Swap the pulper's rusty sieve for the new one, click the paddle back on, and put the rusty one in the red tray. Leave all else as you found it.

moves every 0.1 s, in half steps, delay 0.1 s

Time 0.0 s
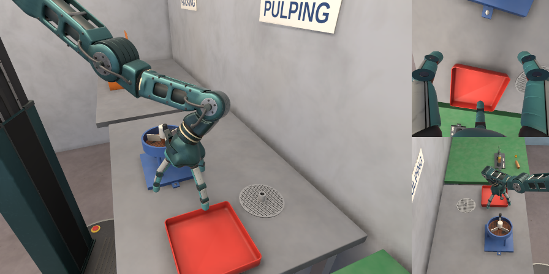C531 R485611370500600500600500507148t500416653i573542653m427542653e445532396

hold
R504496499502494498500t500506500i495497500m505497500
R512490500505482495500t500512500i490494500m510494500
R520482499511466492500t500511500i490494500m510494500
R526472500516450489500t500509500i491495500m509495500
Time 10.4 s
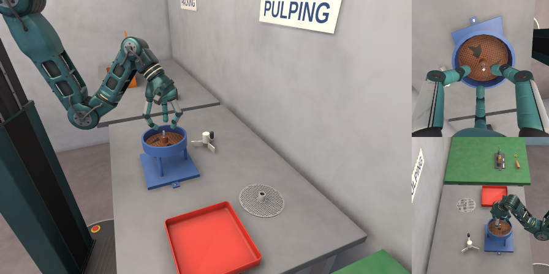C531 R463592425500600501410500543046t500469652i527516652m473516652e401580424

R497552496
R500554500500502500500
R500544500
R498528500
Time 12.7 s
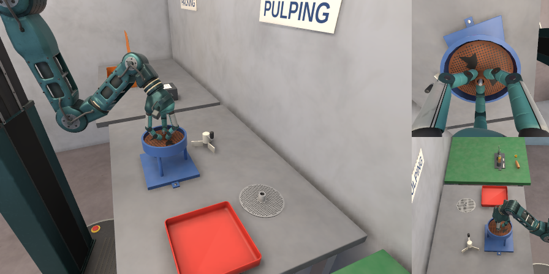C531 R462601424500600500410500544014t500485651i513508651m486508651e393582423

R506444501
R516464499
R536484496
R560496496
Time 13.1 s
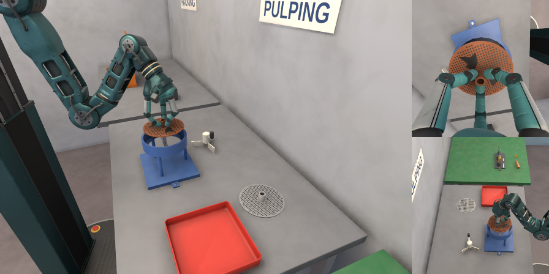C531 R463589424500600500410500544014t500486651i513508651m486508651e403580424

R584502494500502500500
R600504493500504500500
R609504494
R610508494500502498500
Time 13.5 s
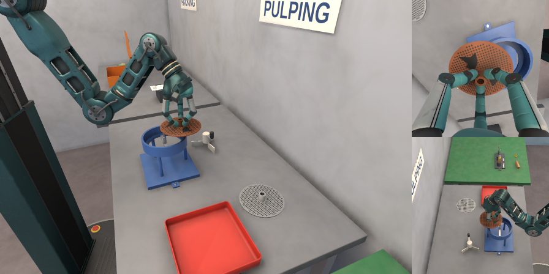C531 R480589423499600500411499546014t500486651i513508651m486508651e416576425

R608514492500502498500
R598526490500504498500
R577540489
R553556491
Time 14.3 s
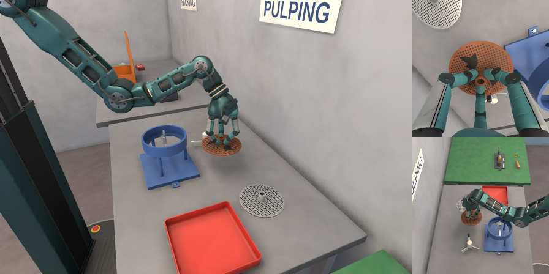C531 R511608419499600500413499548014t500486651i513508651m486508651e433567424

R502590498
R498572498
R498550500
R498530500
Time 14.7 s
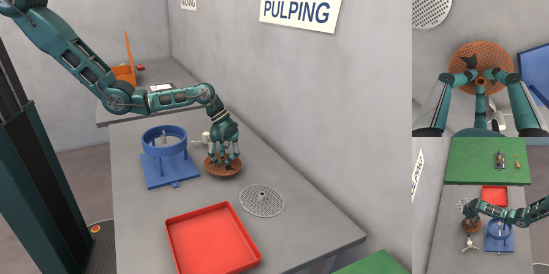C531 R512627418499600500413499548014t500486651i513508651m486508651e431568424

hold
R498502500
hold
R500500500t500521488i475487483m527484480
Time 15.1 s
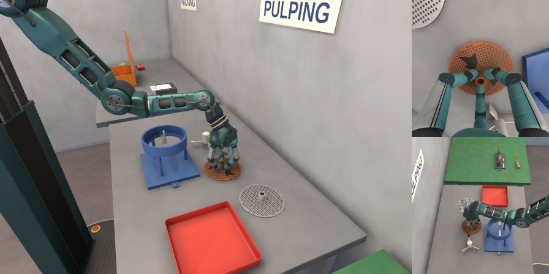C531 R512631418500600500413500548014t500486651i513508651m486508651e431568424

Rt500513494i484491491m517489490
R500502500t500502499i497498499m503498499
Rt500499500i501500500m499500500
Rt500499500m499501500
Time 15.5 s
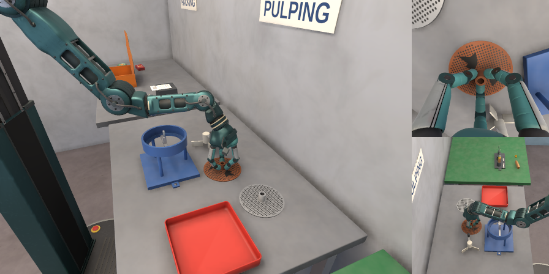C531 R512631418500600500413500548017t500484652i514508652m485509652e431568424

Rt500499499i501501499m499501499
Rt500498499i502501499m498501499
R500494500t500491500i507504500m493504500
R502480500t500487501i511506501m489506501
R505460495m491505501
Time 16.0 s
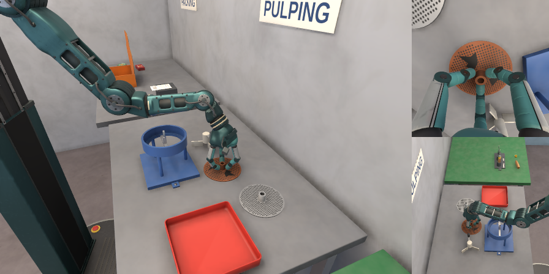C531 R512630418500600500412500548033t500475652i521512651m478513652e431568424

R510438486500502500500
R516424475t500498500
R526420463500502500500
R535422454
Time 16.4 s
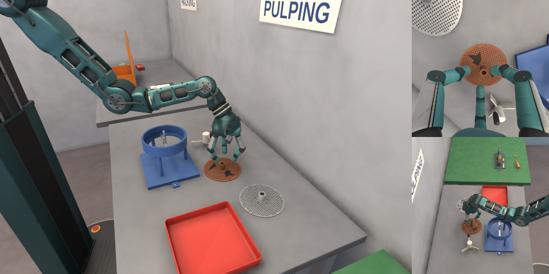C531 R515617415500600500413500549045t500469652i526515652m473516652e433566423

R541426442500502500500
R546434438
R550440433500502500500
R549444431
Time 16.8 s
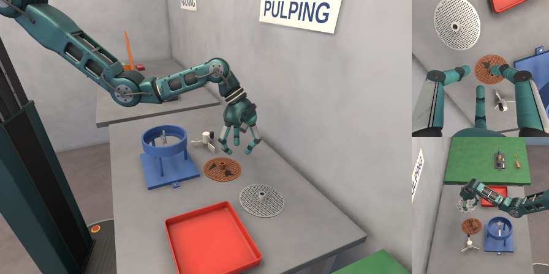C531 R524602402500600500414500550045t500469652i527515652m473516652e443558417

R551446429
R550452433
R545462440
R536472449
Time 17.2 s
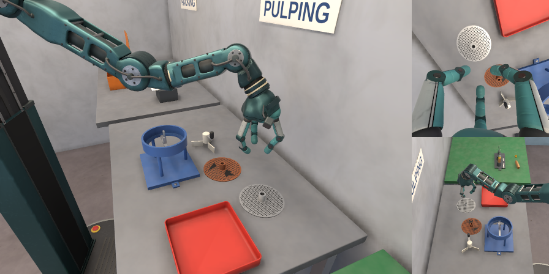C531 R535591388500600500414500551045t500469652i527515652m473516652e454543409

R527486465
R515498479
hold
hold
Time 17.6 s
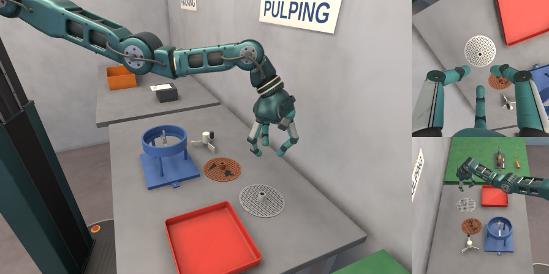C531 R539588381500600500414500551045t500469652i527515652m473516652e460531404

hold
R500502500
R500506500
R500514500e502512500
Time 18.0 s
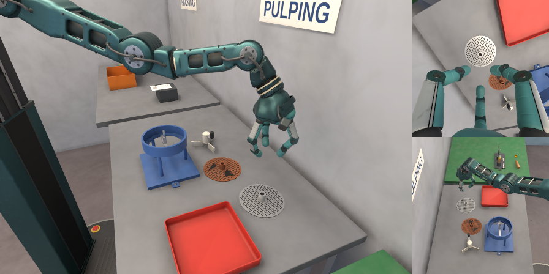C531 R539589381500600500414500551045t500469652i527515652m473516652e460531404

R500526500e502528500
R500538500e502538500
R502546500e502538500
R500548500e502538500
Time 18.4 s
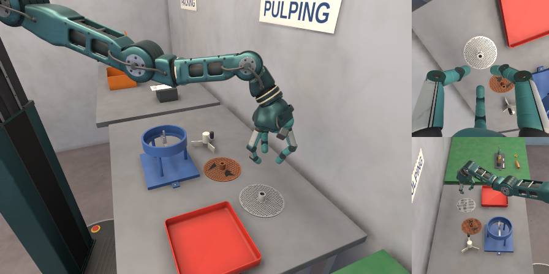C531 R539595381500600500414500551045t500469652i527515652m473516652e460536404

R500542500e500536500
R500536500e500536500
R500534500e500538500
R500538500e500538500
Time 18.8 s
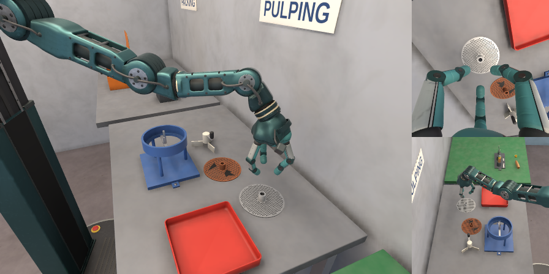C531 R540604381500600500414500551045t500469652i527515652m473516652e460544404

R500540500e500538500
R500536500e500538500
R500534500e500538500
R500538500e500538500
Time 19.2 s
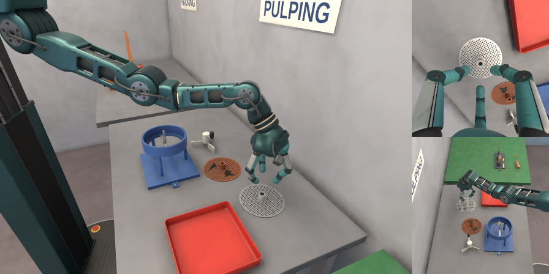C531 R540613381500600500414500551045t500469652i527515652m473516652e460552404

R500540500e500540500
R500538500e500540500
R500536500e500538500
R500538500e500538500
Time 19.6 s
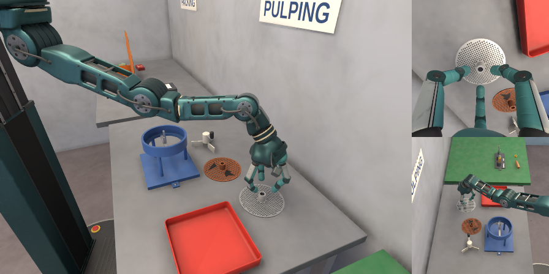C531 R540621381500600500414500551045t500469652i527515652m473516652e460560404

R500540500e500540500
R500538500e500540500
R500532500e500540500
R500522502e500534500
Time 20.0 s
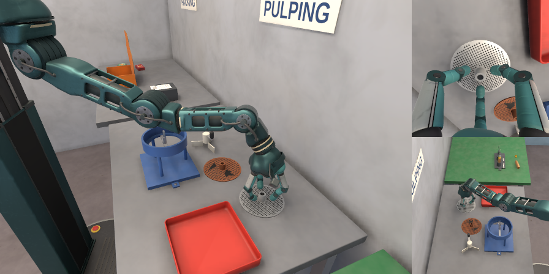C531 R540629381500600500414500551045t500469652i527515652m473516652e460569404

Re500518500
hold
hold
hold
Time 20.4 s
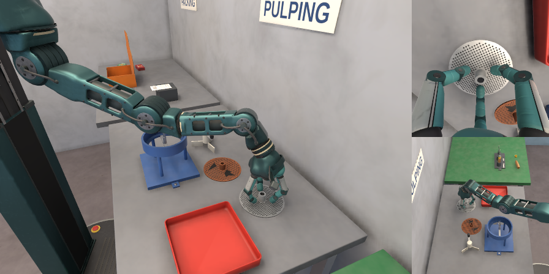C531 R540631381500600500414500551045t500469652i527515652m473516652e460573404

hold
Rt500506500i496498500m505497500
Rt500511500i491495500m510494500
Rt500512500i490494500m510494500
Rt500511500i490494500m511494500
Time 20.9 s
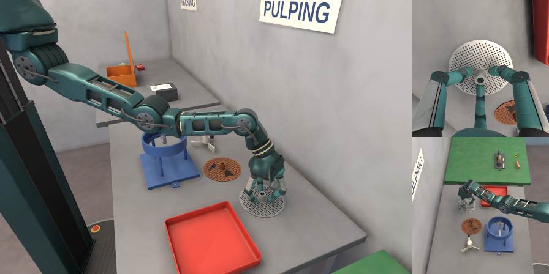C531 R540631381500600500414500551032t500477653i522512652m479512653e460573404

Rt500505500i496498500m505497500
Rt500501500i496498500m504497500
Rt500505498i494496497m506496497
Rt500514493i483490490m517490490
Rt500522487i475485482m525485481
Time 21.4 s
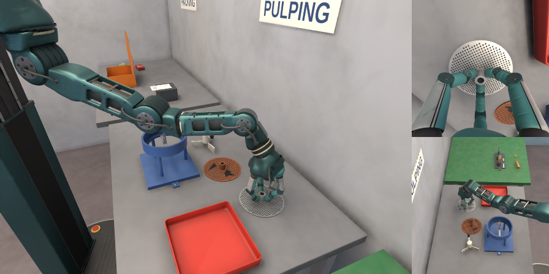C531 R540631381500600500414500551018t500483653i515509653m485509653e460573404

Ri475485482m526485481
Rt500520488m526485481
Rt500520488i475485482m527484480
hold
hold
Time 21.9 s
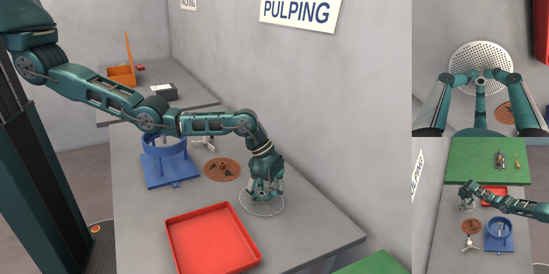C531 R540631381500600500414500551014t500486651i514508651m486508652e460573404

R500496500
R500488500e500488500
R500476500e500476500
R500464500e500464500
R498454500e500460500
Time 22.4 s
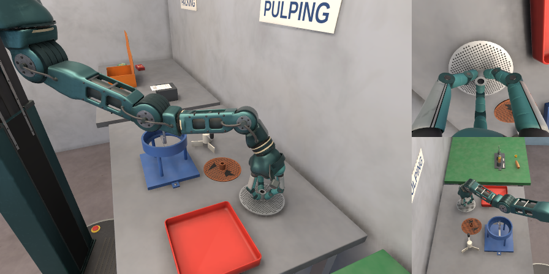C531 R540629381500600500414500551014t500486651i514508651m486508652e460571404

R498444500e500456500
R498446500e500454498
R500450500e502452498
R500456500e502454500
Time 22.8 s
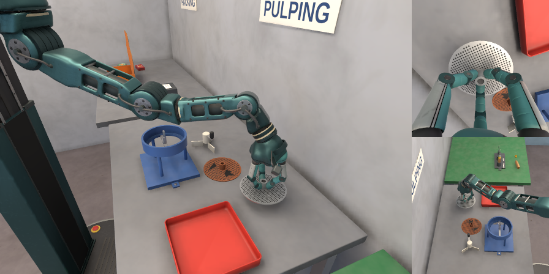C531 R540618381500600500414500551014t500486651i514508651m486508652e460562404

R500456500e500456500
R498456500e500456500
R498454500e500454500
R500452500e500454500
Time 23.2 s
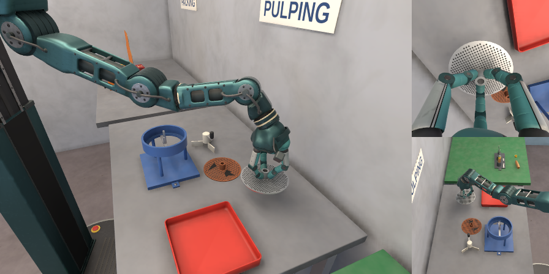C531 R540608381500600500414500551014t500486651i514508651m486508652e460552404

R500454500e502454500
R500454500e500454500
R500456500e500454500
R500456500e500454500
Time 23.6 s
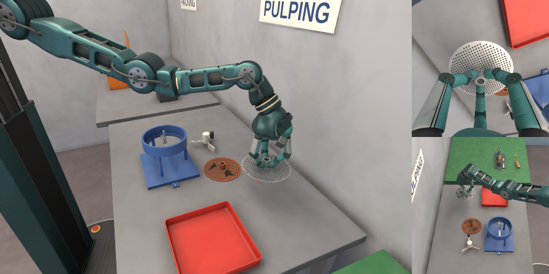C531 R540598381500600500414500551014t500486651i514508651m486508652e460542404

R500458500e500454500
R500466500e500456500
R498478500e500468500
Re500488500
